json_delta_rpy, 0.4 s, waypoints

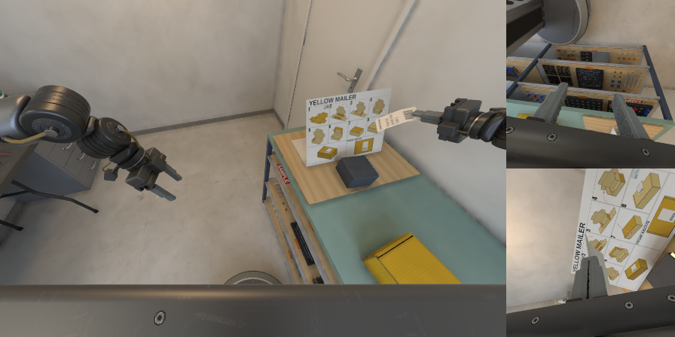R 597 -533 328, 86 37 -36, -17 -47 -87, 0. L 401 243 206, -5 -43 -90, 100 3 -7, 64. Base. Head 0 52. Camera 125 0 652, 62 0 -79, 0 -100 0

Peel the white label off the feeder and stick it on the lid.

{"right": {"position": {"x": 15.0, "y": 0.0, "z": 105.0}, "rotation": {"roll": 0.1, "pitch": 0.1, "yaw": -22.1}}, "left": {"position": {"x": -0.4, "y": 1.1, "z": -0.4}, "rotation": {"roll": 0.0, "pitch": -0.3, "yaw": 0.1}}}
